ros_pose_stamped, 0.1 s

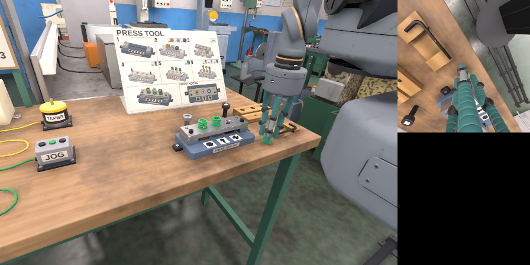R 413 -68 30, 0 0 -100, -99 -17 0, 32. Camera 49 396 335, 74 -45 -50, -48 -87 7
pose: {position: {x: 0.4130, y: -0.0681, z: 0.0297}, orientation: {x: -0.764, y: 0.645, z: -0.002, w: 0.000}}
gripper: {position: 0.0316}

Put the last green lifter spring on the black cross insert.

pose: {position: {x: 0.4128, y: -0.0680, z: 0.0300}, orientation: {x: -0.765, y: 0.645, z: -0.002, w: 0.000}}
gripper: {position: 0.0185}
